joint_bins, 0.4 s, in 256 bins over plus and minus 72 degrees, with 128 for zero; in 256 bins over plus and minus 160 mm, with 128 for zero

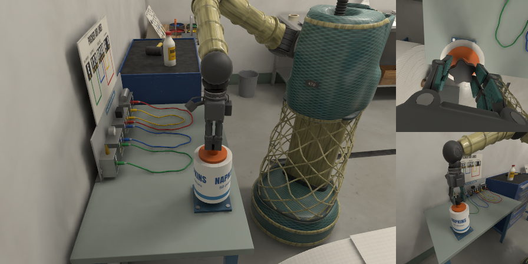R joints 124 19 51 80 -52 -73 -82, 855 -59 1063, 1 0 -100, -81 -59 0, 51. Torso joints 605. Base. Camera 1439 369 1577, -64 -53 -56, -64 77 0

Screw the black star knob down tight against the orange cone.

135 123 115 128 141 135 195 93 127 128 128 128
